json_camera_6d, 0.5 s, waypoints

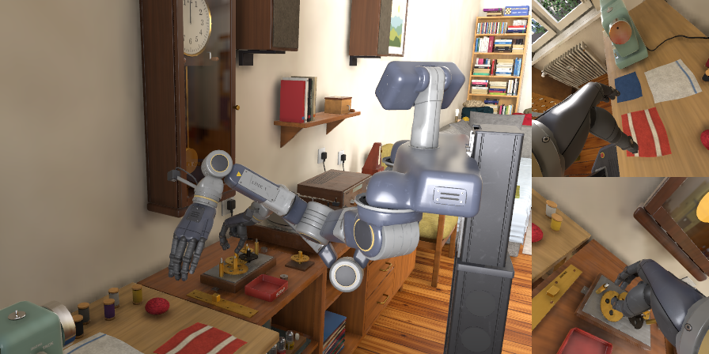R -107 224 1509, -15 94 31, -86 -28 43, 24, tips 15 28 124, 23 68 126, 6 67 125, -10 40 66, -21 39 59. L -188 197 1124, -9 92 37, 32 -32 89, 96, tips 15 12 123, 21 -106 124, 4 -106 125, -13 -107 122, -28 -104 102. Base. Camera 709, 2 -97 -24
{"right": {"position": [-0.107, 0.224, 1.509], "rotation": [-0.488, 0.199, -0.850, -0.860, -0.277, 0.428], "gripper": 0.024, "thumb": [0.015, 0.028, 0.124], "index": [0.023, 0.068, 0.126], "middle": [0.006, 0.067, 0.125], "ring": [-0.010, 0.040, 0.066], "little": [-0.021, 0.039, 0.059]}, "left": {"position": [-0.188, 0.197, 1.124], "rotation": [-0.941, -0.201, 0.271, 0.325, -0.324, 0.889], "gripper": 0.096, "thumb": [0.015, 0.012, 0.123], "index": [0.021, -0.106, 0.124], "middle": [0.004, -0.106, 0.125], "ring": [-0.013, -0.107, 0.122], "little": [-0.028, -0.104, 0.102]}, "base": [0.000, 0.000, 0.000]}

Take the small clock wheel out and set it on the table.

{"right": {"position": [-0.050, 0.198, 1.652], "rotation": [-0.437, 0.241, -0.867, -0.843, -0.447, 0.300], "gripper": 0.027, "thumb": [0.015, 0.026, 0.124], "index": [0.023, 0.068, 0.126], "middle": [0.006, 0.068, 0.125], "ring": [-0.010, 0.040, 0.066], "little": [-0.021, 0.039, 0.059]}, "left": {"position": [-0.188, 0.197, 1.125], "rotation": [-0.941, -0.201, 0.271, 0.325, -0.324, 0.889], "gripper": 0.096, "thumb": [0.015, 0.012, 0.123], "index": [0.021, -0.106, 0.124], "middle": [0.004, -0.106, 0.125], "ring": [-0.013, -0.107, 0.122], "little": [-0.028, -0.104, 0.102]}, "base": [0.000, 0.000, 0.000]}
